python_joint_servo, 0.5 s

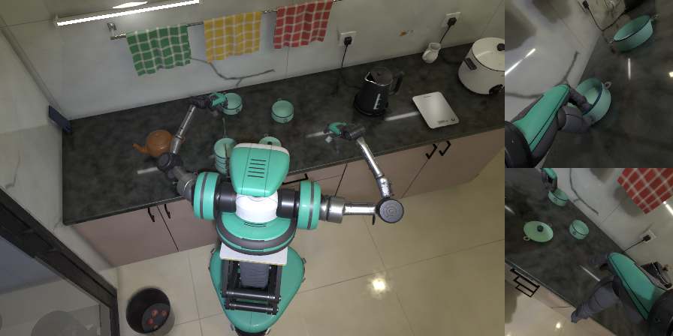R joints 67 98 -22 126 -73 75 -170, 419 -298 1045, 0 1 -100, 90 43 1, 96, tips 15 -12 123, 21 106 124, 4 106 125, -13 107 122, -28 104 102. L joints 70 47 -41 79 79 -59 -22, 685 242 881, 19 -13 -97, -77 60 -23, 0, tips 15 -41 124, 21 -51 125, 6 -52 125, -10 -40 58, -21 -40 53. Torso joints 160. Base. Camera -648 -70 2518, 52 6 -85, 11 -99 -1
right.servo_j([1.168, 1.705, -0.388, 2.203, -1.272, 1.309, -2.961])
right.gripper.move(0.096)
right.move_thumb(0.015, -0.012, 0.123)
right.move_index(0.021, 0.106, 0.124)
right.move_middle(0.004, 0.106, 0.125)
right.move_ring(-0.013, 0.107, 0.122)
right.move_little(-0.028, 0.104, 0.102)
left.servo_j([1.222, 0.814, -0.720, 1.381, 1.385, -1.029, -0.382])
left.gripper.move(0.000)
left.move_thumb(0.015, -0.041, 0.124)
left.move_index(0.021, -0.051, 0.125)
left.move_middle(0.006, -0.052, 0.125)
left.move_ring(-0.010, -0.040, 0.058)
left.move_little(-0.021, -0.040, 0.053)
torso.move(0.160)
base.move(0.000, 0.000, 0.000)

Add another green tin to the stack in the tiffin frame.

right.servo_j([1.168, 1.708, -0.389, 2.204, -1.270, 1.307, -2.962])
left.servo_j([1.250, 0.814, -0.714, 1.385, 1.386, -1.060, -0.367])
left.move_thumb(0.019, -0.072, 0.106)
left.move_index(0.019, -0.034, 0.116)
left.move_middle(0.004, -0.035, 0.115)
left.move_ring(-0.010, -0.041, 0.057)
left.move_little(-0.022, -0.042, 0.051)
